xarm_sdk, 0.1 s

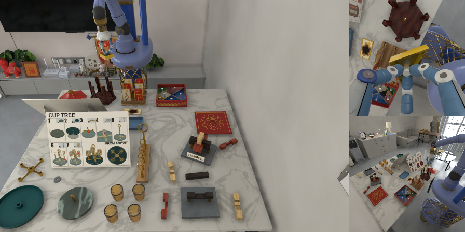R 391 -66 349, 1 -1 -100, -99 13 -1, 8, tips 0 -14 146, 11 7 145, -8 5 146. Base. Camera 1857 342 1027, -77 2 -64, 2 100 0
arm.set_servo_cartesian([391.2, -66.3, 348.6, -179.4, -0.5, -97.6])
arm.set_gripper_position(50)
arm.move_thumb(0.0, -14.2, 145.8)
arm.move_index(11.4, 6.6, 145.1)
arm.move_middle(-7.7, 4.9, 146.0)
base.move(0.0, 0.0, 0.0)

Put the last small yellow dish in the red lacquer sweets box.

arm.set_servo_cartesian([391.5, -66.6, 348.7, -179.5, -0.5, -97.6])
arm.set_gripper_position(0)
arm.move_thumb(-1.0, -6.4, 142.5)
arm.move_index(0.5, -0.5, 138.2)
arm.move_middle(1.2, 1.8, 141.9)
base.move(6.0, 53.9, -0.2)
